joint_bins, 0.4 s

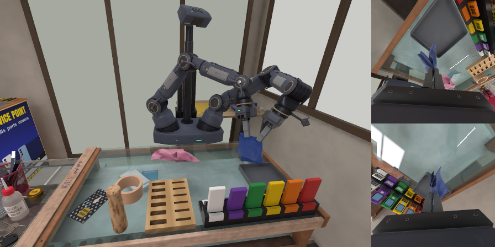R joints -66 57 -25 64 -8 58 4, 480 218 1068, 40 8 -91, -69 69 -24, 3. L joints 37 40 53 70 -26 88 -126, 520 258 1069, -8 -40 -91, 69 -69 24, 4. Torso joints 532. Base. Camera 1122 -107 1405, -91 8 -40, 8 100 2

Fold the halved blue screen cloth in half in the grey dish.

137 130 136 124 117 117 91 9 145 119 130 140 140 96 146 12 128 128 128 128
